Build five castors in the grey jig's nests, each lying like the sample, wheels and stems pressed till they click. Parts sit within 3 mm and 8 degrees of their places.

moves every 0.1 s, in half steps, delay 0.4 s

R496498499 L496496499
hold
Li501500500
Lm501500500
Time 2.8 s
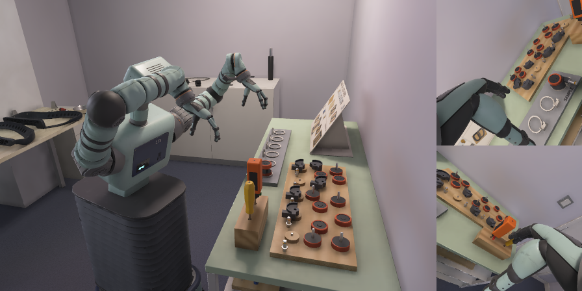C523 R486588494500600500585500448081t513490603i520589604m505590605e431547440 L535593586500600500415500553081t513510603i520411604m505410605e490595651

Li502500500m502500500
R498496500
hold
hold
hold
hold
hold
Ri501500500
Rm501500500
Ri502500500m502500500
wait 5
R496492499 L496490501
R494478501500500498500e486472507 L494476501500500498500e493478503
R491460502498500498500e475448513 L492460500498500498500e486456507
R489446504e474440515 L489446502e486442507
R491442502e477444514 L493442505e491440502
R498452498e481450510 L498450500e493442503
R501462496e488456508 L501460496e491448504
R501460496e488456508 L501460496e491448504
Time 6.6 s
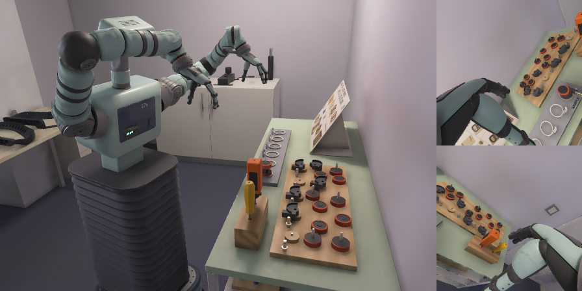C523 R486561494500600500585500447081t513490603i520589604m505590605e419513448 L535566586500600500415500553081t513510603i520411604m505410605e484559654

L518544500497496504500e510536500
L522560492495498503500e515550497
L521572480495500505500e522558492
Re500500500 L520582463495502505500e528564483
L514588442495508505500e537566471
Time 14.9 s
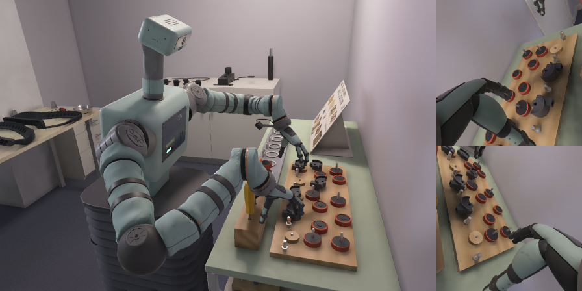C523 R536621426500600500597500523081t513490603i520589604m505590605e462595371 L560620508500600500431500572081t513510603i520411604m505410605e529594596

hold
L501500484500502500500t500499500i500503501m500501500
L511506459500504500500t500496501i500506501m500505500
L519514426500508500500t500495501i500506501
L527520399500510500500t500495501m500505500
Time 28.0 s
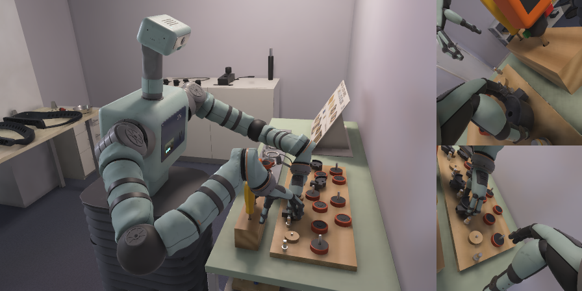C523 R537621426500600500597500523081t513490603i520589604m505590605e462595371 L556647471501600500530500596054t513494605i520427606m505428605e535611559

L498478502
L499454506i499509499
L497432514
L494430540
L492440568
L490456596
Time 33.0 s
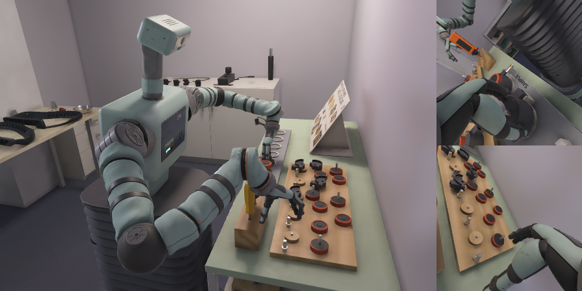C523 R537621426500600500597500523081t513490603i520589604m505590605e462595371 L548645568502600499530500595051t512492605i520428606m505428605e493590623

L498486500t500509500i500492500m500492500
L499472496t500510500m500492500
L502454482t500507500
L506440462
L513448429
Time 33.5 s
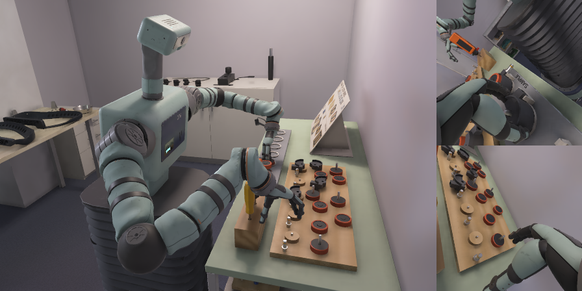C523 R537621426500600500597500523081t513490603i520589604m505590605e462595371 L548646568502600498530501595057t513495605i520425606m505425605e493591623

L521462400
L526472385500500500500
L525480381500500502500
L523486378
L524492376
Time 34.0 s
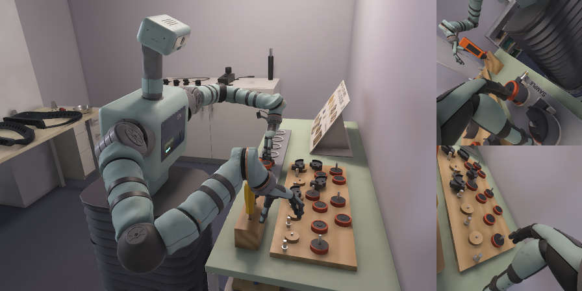C523 R537621426500600500597500523081t513490603i520589604m505590605e462595371 L549635559502600498530501595074t513504605i520418606m505418605e499586622

L526494377500498500500
L526496375
L526498375e561530394
L524498376
L524500376
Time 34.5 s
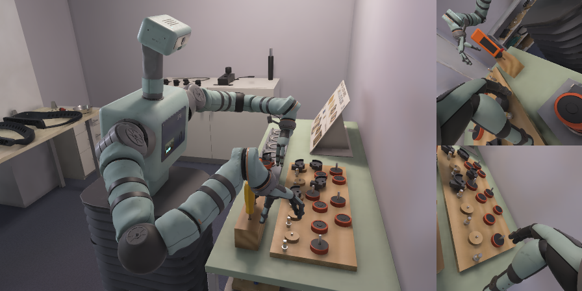C523 R537621426500600500597500523081t513490603i520589604m505590605e462595371 L557630527501600499530501595074t513504605i520418606m505418605e521595605

L526502377
L525510379498498500500
L523518380
L523522382
L521524390500500498500
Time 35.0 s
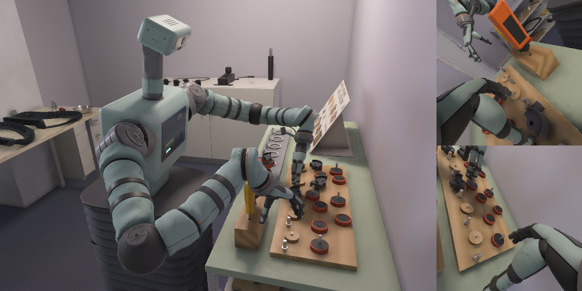C523 R537621426500600500597500523081t513490603i520589604m505590605e462595371 L564630493500600500530500595074t513504605i520418606m505418605e537600576

L515520417
L508512451
L503504478
hold
hold
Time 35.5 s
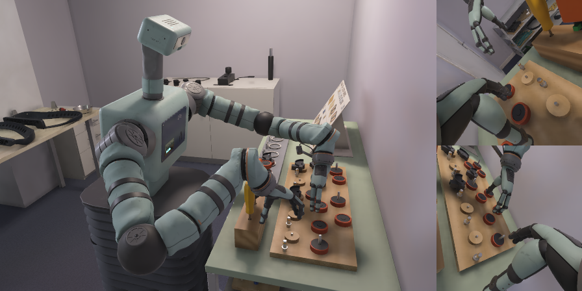C523 R537622426500600500597500523081t513490603i520589604m505590605e462595371 L571636461499600500529500596074t513504605i520418606m505418605e541599542

hold
hold
L498498502
hold
L499498504
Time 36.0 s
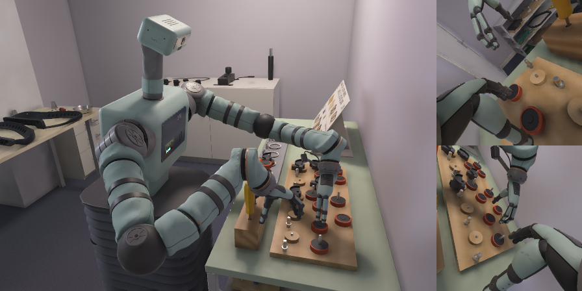C523 R537621426500600500597500523081t513490603i520589604m505590605e462595371 L572637454500600500529500596074t513504605i520418606m505418605e540597534

hold
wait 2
L497530504500498500500t500496500i500505500m500505500
L497560505t500490500i500510500m500511500
L497556505t500490500i500511500m500512500
L497536504t500490500i500510500m500512500
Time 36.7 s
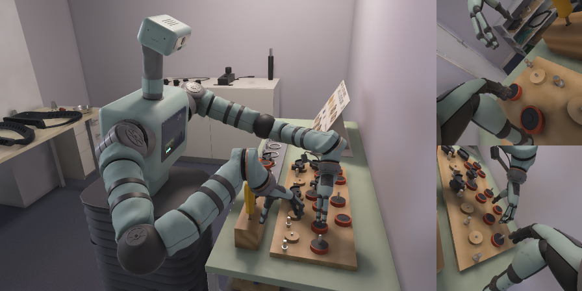C523 R537622426500600500597500523081t513490603i520589604m505590605e462595371 L573638454500600500529500596074t513504605i520418606m505418605e539598534

L498516502500500500500t500491500i500510500m500507500
L498502502t500491500i500504500m500505500
Lt500502500i500500499m500501500
Lt501495499i499503499m500504499
Lt501486498i499508499m500508498
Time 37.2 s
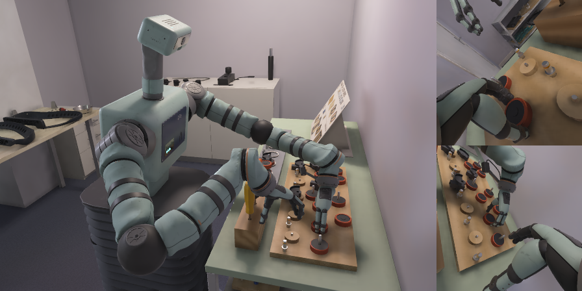C523 R537622426500600500597500523081t513490603i520589604m505590605e462595371 L572650454500600500528500596048t513492605i520431606m505432606e537603533

Lt501479497i499510499m500510497
L497496504t501481497
L497494504t501479496i499512498m500511497
Lm500511498
hold
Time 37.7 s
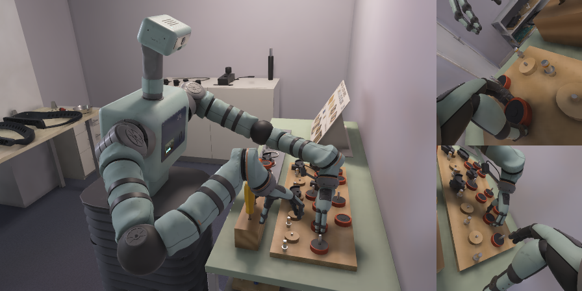C523 R537622426500600500597500523081t513490603i520589604m505590605e462595371 L572650454500600500528500596044t513490605i520434605m505434605e537603533

Li499511499
hold
L497492504
L497484504
L497466505
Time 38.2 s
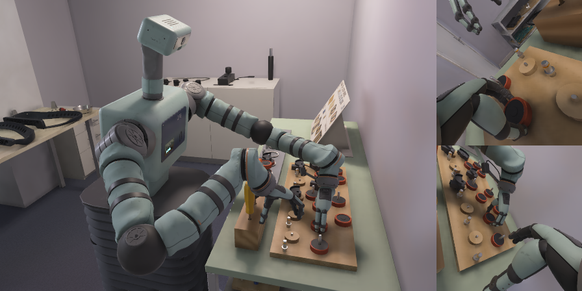C523 R537622426500600500597500523081t513490603i520589604m505590605e462595371 L572650454500600500528500596043t513490604i520434605m505435605e537603533

L496438507
L493426525
L487432552
L483446582
L478462606
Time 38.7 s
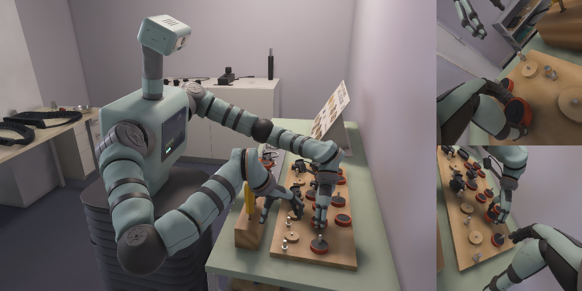C523 R537622426500600500597500523081t513490603i520589604m505590605e462595371 L572645455500600500528500596043t513490604i521435605m505435605e538602534

L473476619
L472486623
L473490621
L473496621
L472498623
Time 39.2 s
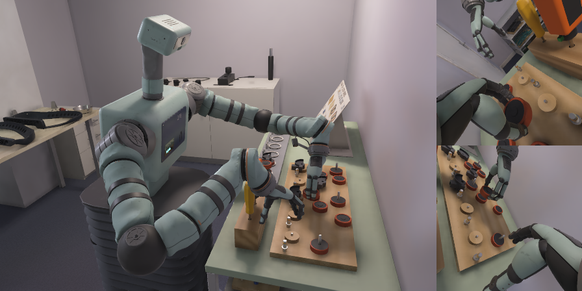C523 R537622426500600500597500523081t513490603i520589604m505590605e462595371 L568630474501600500528500596043t513490604i521435605m505435605e541599554

L473498621
L473498621
L473498621
L473500621
L473502621
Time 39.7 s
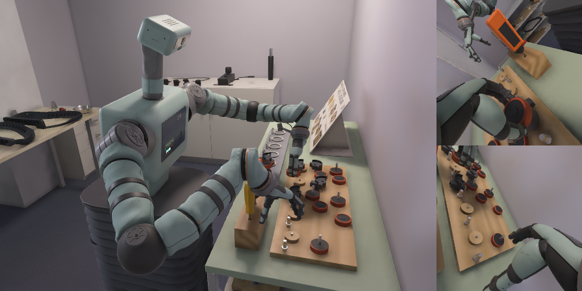C523 R537621426500600500597500523081t513490603i520589604m505590605e462595371 L561629507500600499528500596043t513490604i521435605m505435605e533599586

L473506621
L473510619
L474514613e431468547
L476518603e440476534
L481518580
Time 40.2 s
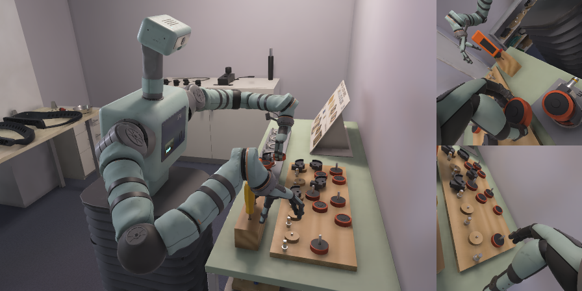C523 R537621426500600500597500523081t513490603i520589604m505590605e462595371 L555630540500600499528501596043t513490604i521435605m505435605e515591611

L488514547
L494508521
hold
L498498502
hold
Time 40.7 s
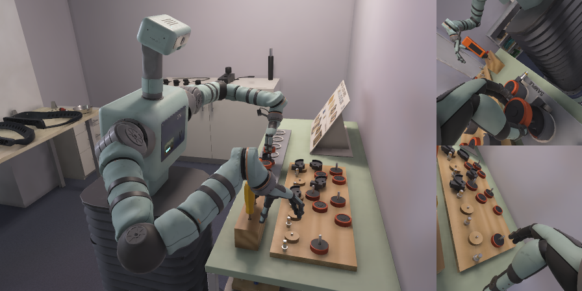C523 R537621426500600500597500523081t513490603i520589604m505590605e462595371 L549634566500600499528501596043t513490604i521435605m505435605e497583623

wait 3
L498498498
hold
L498496498
hold
L496496499
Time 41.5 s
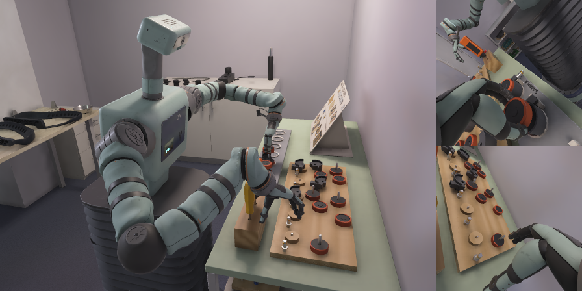C523 R537621426500600500597500523081t513490603i520589604m505590605e462595371 L549635567500600500528500596043t513490604i521435605m505435605e496583624

hold
L498502498504500501500
L501506496505500503500
L499508496504500503500
L498510498
L496514499
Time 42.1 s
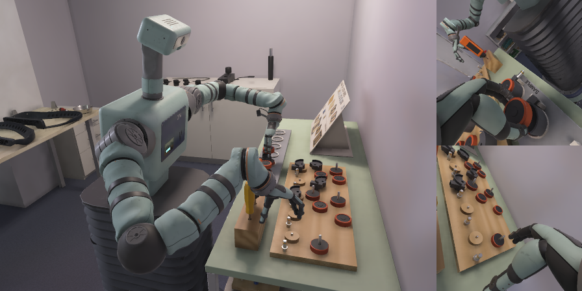C523 R537621426500600500597500523081t513490603i520589604m505590605e462595371 L549635567499600500528500596043t513490604i521435605m505435605e496583624

L496514499
L498506500
hold
hold
L498500500t501484498i499508499m500508498
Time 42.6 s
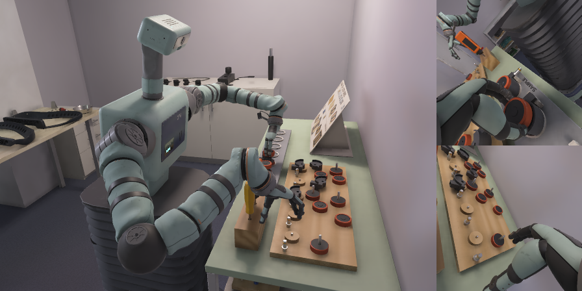C523 R537621426500600500597500523081t513490603i520589604m505590605e462595371 L549639567498600503528498596043t513490604i521435605m505435605e497585623

L498502500502500500500t500494500i500503500m500503500
L498502500t500501500i500499500m500499500
Lt500501500i500499500m500499500
Lt500501500i500498500m500498500
L498494500t500502500i500498500m500498500
L498486498t500505500i500493500m500493500
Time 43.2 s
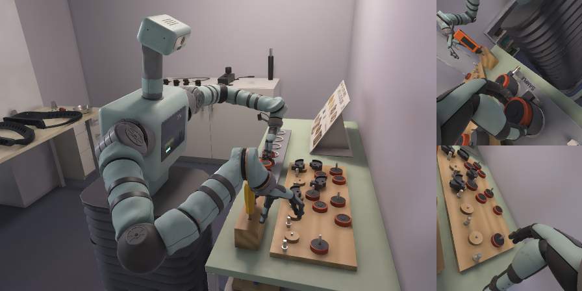C523 R537621426500600500597500523081t513490603i520589604m505590605e462595371 L549641567498600503528498596044t513491604i521434606m505435605e498586622

L502478492t500509500i500489500m500489500
L514466470500498500500t500511500i499487500m500486500
L529458447498496500500t500507500
L545462422498492500500
L557472404498490498500
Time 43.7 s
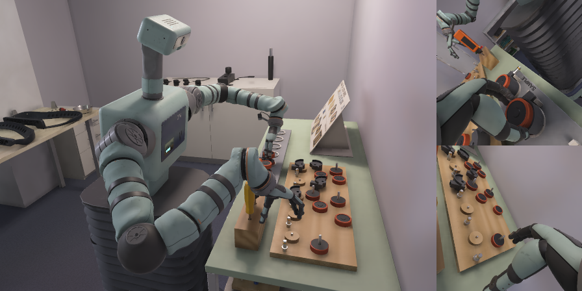C523 R537621426500600500597500523081t513490603i520589604m505590605e462595371 L550639566498600503528497596054t513496605i521428606m505429606e498586622

L563480395498490498500
L563488393498490498500
L561492394498490498500
L561494394498490498500
L563498393498488498500
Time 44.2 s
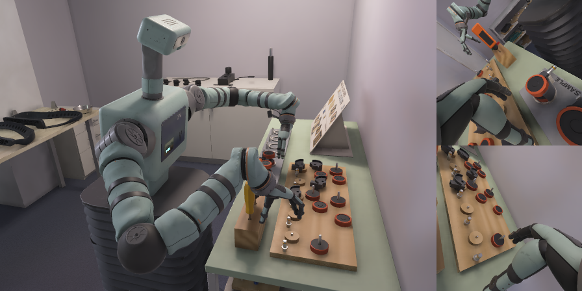C523 R537621426500600500597500523081t513490603i520589604m505590605e462595371 L561631547498600503523498597075t512504605i520417606m505417606e511589614

L563500393499488496500
L563506395499490496500
L560512396497490495500
L558522400496490497500
L554528409498490498500
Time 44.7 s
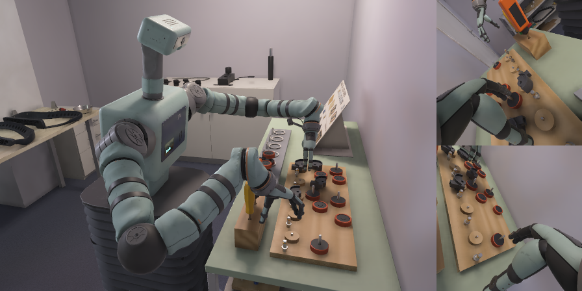C523 R537621426500600500597500523081t513490603i520589604m505590605e462595371 L579631518497600502513498599075t512504605i520417606m505417605e531596591

L541524431499492496500
L523516456499494496500
L510508482
hold
hold
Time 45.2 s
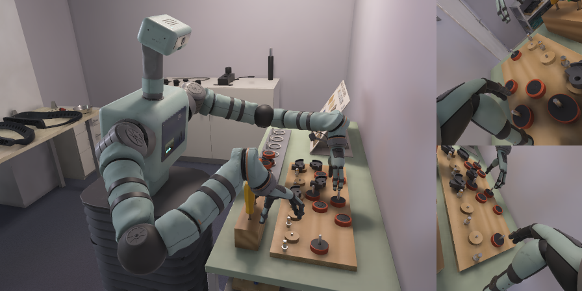C523 R537622426500600500597500523081t513490603i520589604m505590605e462595371 L595636490498600501505499600075t512504605i520417606m505417605e542596560

hold
L498498502
hold
hold
hold
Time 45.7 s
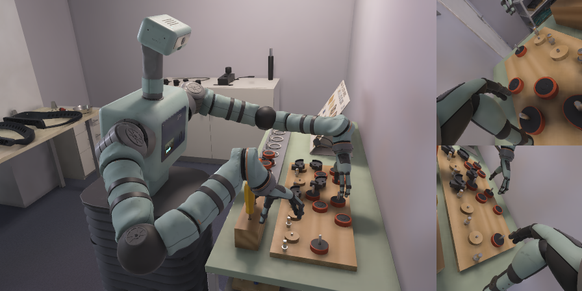C523 R537621426500600500597500523081t513490603i520589604m505590605e462595371 L598638487500600500503500600075t512504605i520417606m505417605e542596553

hold
L497530505t500495500i500505500m500505500
L497560505t500489500i500510500m500511500
L497556504t500489500i500510500m500511500
L497536504500500498500t500490500i500510500m500512500
L498516502t500489500i500510500m500511500
Lt500498500i500500499m500502500
Lt501491499i500502500m500503499
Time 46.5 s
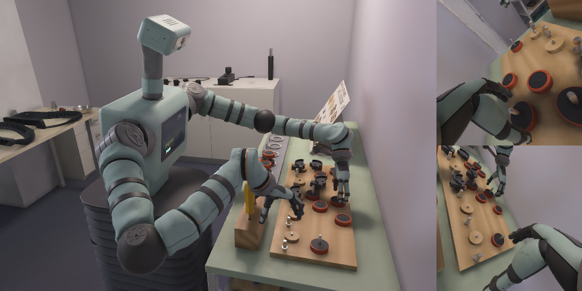C523 R537622426500600500597500523081t513490603i520589604m505590605e462595371 L598646487499600500503500600060t513497605i520425606m505424606e541599552

Lt501483497i499506499m500506497
Lt501480496i499509499m500509497
Lt501480496i499512498m500512497
L498494502
L496486501
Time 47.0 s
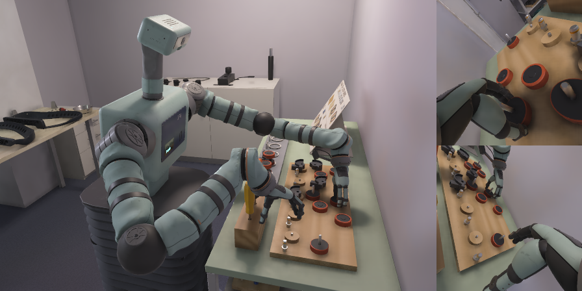C523 R537621426500600500597500523081t513490603i520589604m505590605e462595371 L598650487500600500503500600045t513489605i520431605m505432605e540601550

L495476503t501479496
L496450507500498500500
L497428514500494500500
L491428541500480500500
L485442572500464500500
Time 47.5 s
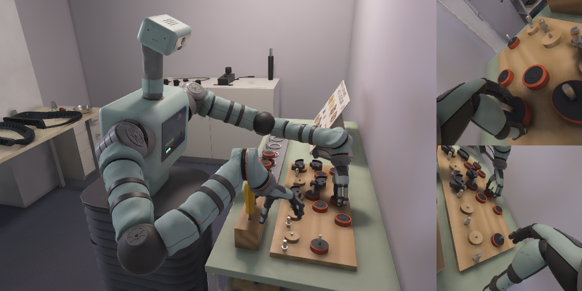C523 R537622426500600500597500523081t513490603i520589604m505590605e462595371 L597649487500600500503500600043t513489604i520432605m506433605e540601551

L477460599498452502500
L474474617498442502500
L474482623500438502500
L475486621500438502500
L475490621500440502500
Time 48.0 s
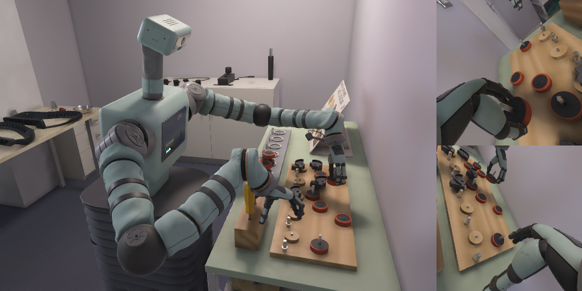C523 R537622426500600500597500523081t513490603i520589604m505590605e462595371 L596633498501600501483499599043t513489604i520432605m506433605e540597566

L475492621500440500500
L475494621500438500500
L475496621500438502500
L475498621502438502500
L475498621502438500500
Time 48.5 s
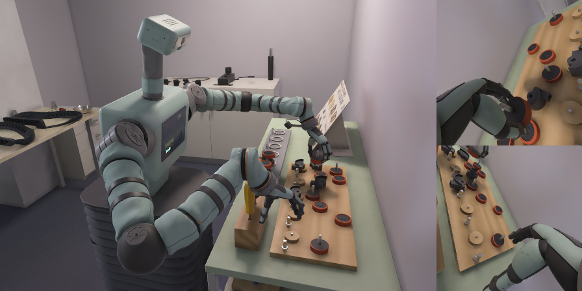C523 R537621426500600500597500523081t513490603i520589604m505590605e462595371 L589629532500600500432500573043t513489604i520432605m506433605e526592600

L475498621500438500500
L475496621500438502500
L473496621502438502500
L475498621502438500500
L475500621502438500500
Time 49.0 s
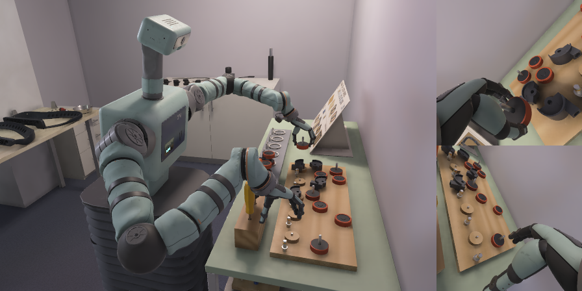C523 R537621426500600500597500523081t513490603i520589604m505590605e462595371 L583629565500600500403500522043t513489604i520432605m506433605e507575619

L475502621502438500500
L474506623502438500500
L474510623502438500500
L475514621502438500500
L476516616500442500500
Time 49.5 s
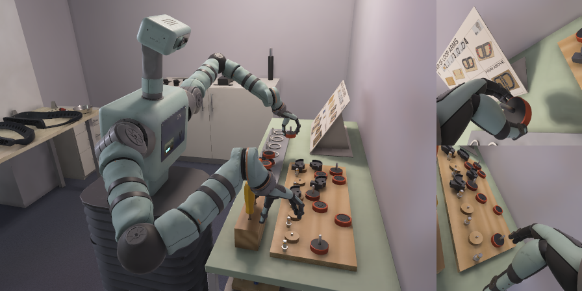C523 R537621426500600500597500523081t513490603i520589604m505590605e462595371 L577630598500600499406500465043t513489604i520432605m506433605e496551620

L479524590500454500500
L483530560502468500500
L490526531502482500500
L496518509
L498508500
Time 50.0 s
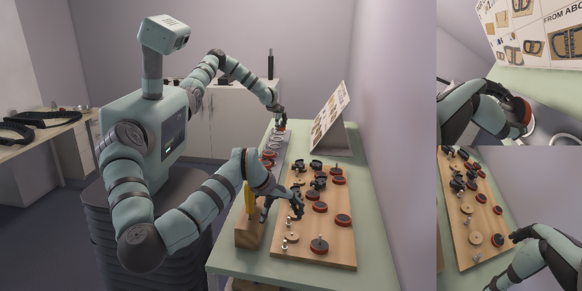C523 R537621426500600500597500523081t513490603i520589604m505590605e462595371 L571634630500600499439499421043t513489604i520432605m506433605e495546619

hold
hold
hold
hold
hold
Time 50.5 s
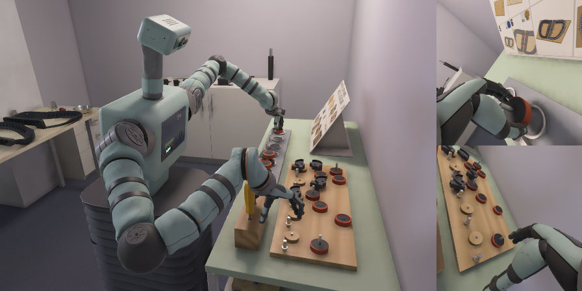C523 R537621426500600500597500523081t513490603i520589604m505590605e462595371 L570640636500600500448500415043t513489604i520432605m506433605e495554621

L496494497
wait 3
L495508497
L493520494498500498500
L495524497
L496526499
L496522499
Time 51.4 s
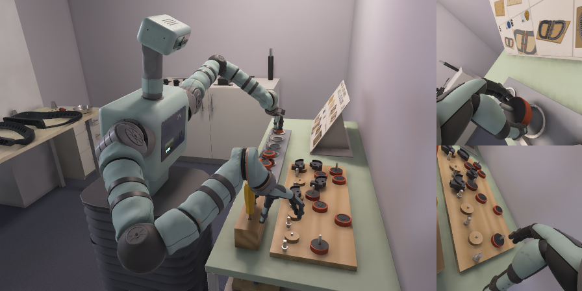C523 R537621426500600500597500523081t513490603i520589604m505590605e462595371 L570640636500600500448500415043t513489604i520432605m506433605e495553621

L496516499
L498510500
L498508498
hold
hold
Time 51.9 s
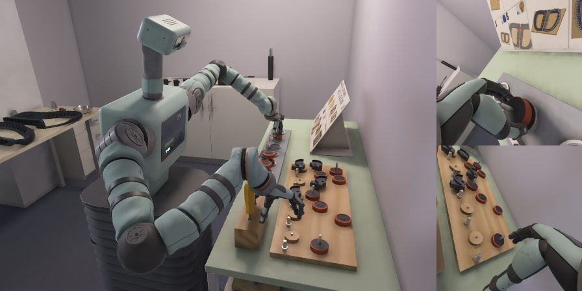C523 R537621426500600500597500523081t513490603i520589604m505590605e462595371 L569647635501600499448499415043t513489604i520432605m506433605e495559623

L496496499t501479496i500510499m499510499
hold
Rt500502501i500495501m500497500 Lt500484498i500508500m500508499
Rt500504501i500494501m500495500 L498498500t500495500i499503500m500503499
Rt500505501m500495500 L498502500t500501500i499500500m500500499
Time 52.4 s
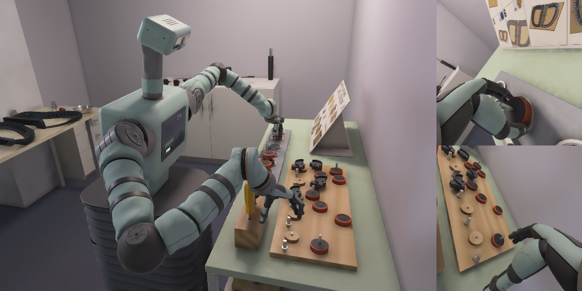C523 R537621426500600500597500523081t513490603i520589604m505590605e462595371 L569650635501600499448500415043t513489604i520432605m506433605e495562623

Rt500503501i500499500m500499500 L498500498500502498500t500501500i499499500m500499499
Rt500515503i500493501m500494500 Lt500501500i500498500m500498500
Rt499500500i500499500m500498500 L496498499500500500500t500502500i500497500m500497500
Rt500507501i500496500m500495500 L496496499t500506500i500494500m500494501
R500498500t501523500i499489501m500488500 L498486500t500510500i500490500m500487501
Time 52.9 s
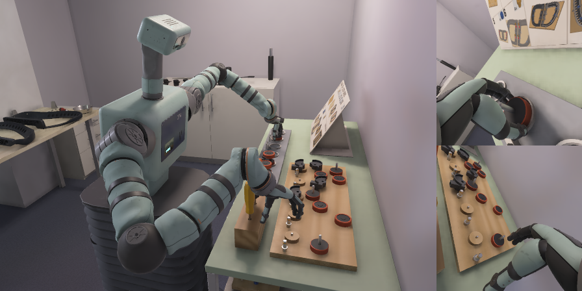C523 R537621426500600500597500523079t513492604i520583605m505585605e462595371 L569650635501600499448500415045t512490605i520432605m505433605e495563623

Rt500497499i500503500m500501500 L498472498t500514500i500486500m500480500
R502500500500498500500 L500448492500504500500m500487500
R504502499 L506428483500510500500m500495499
R506504499500498500500 L517432457500526500500m500501500
R510504502500496500500 L531448429502542500500
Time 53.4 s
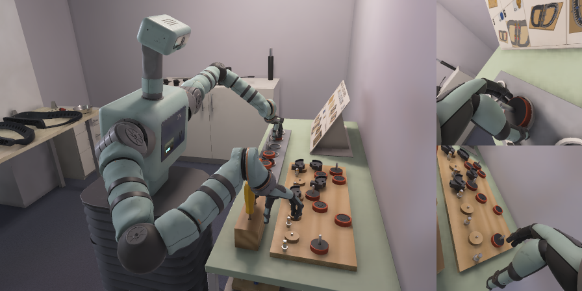C523 R537622427500600500597500523059t513506607i520576606m505578605e462595371 L569649635501600499447500415059t512496605i520425606m505425606e495562623

R514504503500496498500 L539466410502552500500
R516506503500496498500 L545478401500558500500
R518508504500496500500 L544484397498562500500
R520508504500494500500 L538484396498562498500
R522510504500494500500 L526488395498562498500
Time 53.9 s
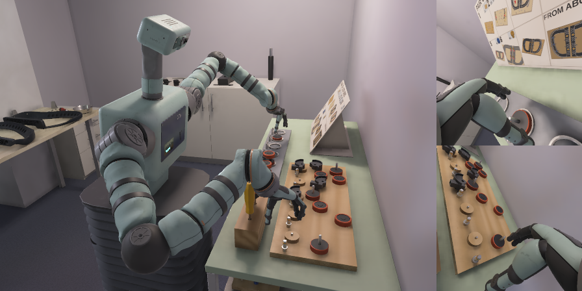C523 R539623427499600500597501525073t512497605i520583606m505582605e464596372 L573635626501600500432501427080t512507604i520414605m505414605e495549620

R525510505500492498500 L514492395500562500500
R526510503500492498500 L504494395500562500500
R525510505500492500500 L495496395498562500500
R525510505500494500500 L493498394498562500500
R525510505500494498500 L493498394498564500500
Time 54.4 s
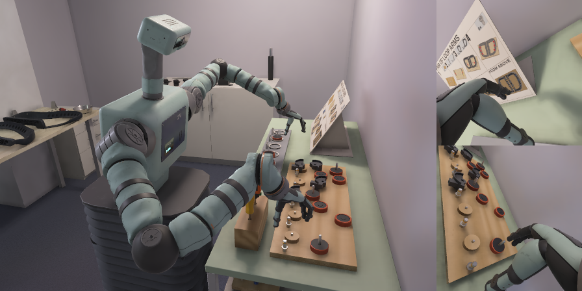C523 R545626428499600500595501530074t512496605i520583606m505582605e468599375 L584631598501600500403501475080t512507604i520414605m505414605e498559622

R525510505500492498500 L493498394498564500500
R525512505500492500500 L495498395500562500500
R525514505500494500500 L495498397500562500500
R524512503500494498500 L493498396498562500500
R522510504500494498500 L491498396498562500500
